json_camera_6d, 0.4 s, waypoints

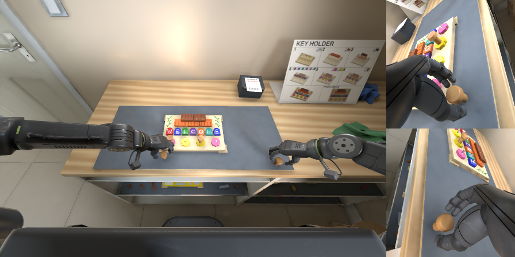R 335 122 562, 1 59 81, -86 -41 31, 41, tips 12 12 104, 20 66 105, 5 66 105, -8 34 56, -18 33 50. L -118 102 578, -1 59 81, -88 39 -29, 41, tips 13 -13 105, 20 -66 105, 5 -66 106, -8 -34 55, -18 -33 50. Base. Head 0 54. Camera 569, 0 -59 -81
{"right": {"position": [0.335, 0.122, 0.562], "rotation": [-0.514, 0.694, -0.504, -0.858, -0.409, 0.311], "gripper": 0.041, "thumb": [0.012, 0.012, 0.104], "index": [0.020, 0.066, 0.105], "middle": [0.005, 0.066, 0.105], "ring": [-0.008, 0.034, 0.056], "little": [-0.018, 0.033, 0.050]}, "left": {"position": [-0.118, 0.102, 0.578], "rotation": [0.481, 0.713, -0.510, -0.876, 0.387, -0.287], "gripper": 0.041, "thumb": [0.013, -0.013, 0.105], "index": [0.020, -0.066, 0.105], "middle": [0.005, -0.066, 0.106], "ring": [-0.008, -0.034, 0.055], "little": [-0.018, -0.033, 0.050]}, "base": [0.000, 0.000, 0.000], "head": [0.001, 0.941]}

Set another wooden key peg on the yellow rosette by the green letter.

{"right": {"position": [0.335, 0.123, 0.562], "rotation": [-0.514, 0.694, -0.504, -0.858, -0.409, 0.311], "gripper": 0.041, "thumb": [0.013, 0.012, 0.104], "index": [0.020, 0.066, 0.105], "middle": [0.005, 0.066, 0.105], "ring": [-0.008, 0.034, 0.055], "little": [-0.018, 0.033, 0.050]}, "left": {"position": [-0.118, 0.101, 0.579], "rotation": [0.489, 0.706, -0.512, -0.872, 0.397, -0.286], "gripper": 0.016, "thumb": [0.012, -0.025, 0.104], "index": [0.020, -0.055, 0.105], "middle": [0.005, -0.055, 0.105], "ring": [-0.008, -0.034, 0.055], "little": [-0.018, -0.033, 0.050]}, "base": [0.000, 0.000, 0.000], "head": [0.002, 0.941]}
